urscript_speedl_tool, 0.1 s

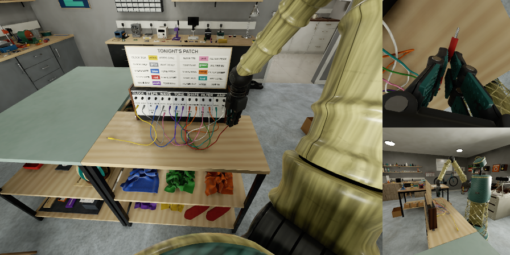R 200 485 615, 3 100 3, 50 1 -86, 8. Base. Head -37 40. Camera 622, 0 65 76, 100 0 0

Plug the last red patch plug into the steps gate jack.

speedl(in_tool([-0.166, -0.173, -0.050, 0.01, 0.05, -0.58]), a=5)
rq_move(255)
set_base([0.000, 0.000, 0.00])
set_head([0.00, 0.00])
